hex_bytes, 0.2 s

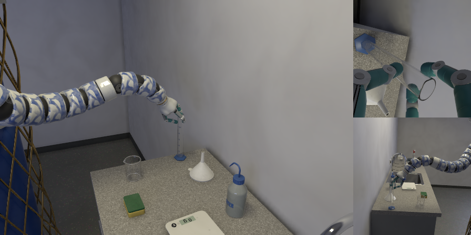R 21 534 1220, 52 75 40, 82 -57 1, 30, tips 0 -23 147, 19 11 147, -21 12 147. Camera 758, 0 40 92, 100 -1 0

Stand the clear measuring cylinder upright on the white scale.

80C8167E28337DD7FCE5A80080C7F87F17F87F680E7F87F2
